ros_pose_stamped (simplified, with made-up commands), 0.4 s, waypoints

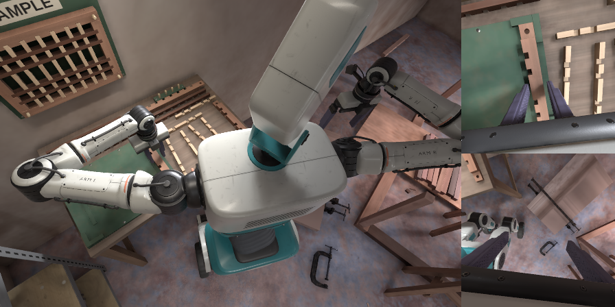R 225 -370 1039, 0 0 -100, 0 -100 0, 128. L 330 298 852, 1 0 -100, 39 -92 1, 39. Base. Camera -162 194 1729, 45 -19 -87, -24 -97 9
right_pose: {position: {x: 0.2249, y: -0.3697, z: 1.0388}, orientation: {x: 1.000, y: 0.000, z: 0.001, w: 0.000}}
right_gripper: {position: 0.1280}
left_pose: {position: {x: 0.3296, y: 0.2982, z: 0.8524}, orientation: {x: 0.980, y: 0.198, z: 0.003, w: 0.002}}
left_gripper: {position: 0.0394}
base: {forward: 0.0000, left: 0.0000, turn_left: 0.000}

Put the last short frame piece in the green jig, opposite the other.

right_pose: {position: {x: 0.2251, y: -0.3698, z: 1.0386}, orientation: {x: 1.000, y: 0.000, z: 0.001, w: 0.000}}
left_pose: {position: {x: 0.3416, y: 0.2691, z: 0.8688}, orientation: {x: 0.998, y: 0.064, z: -0.002, w: 0.001}}
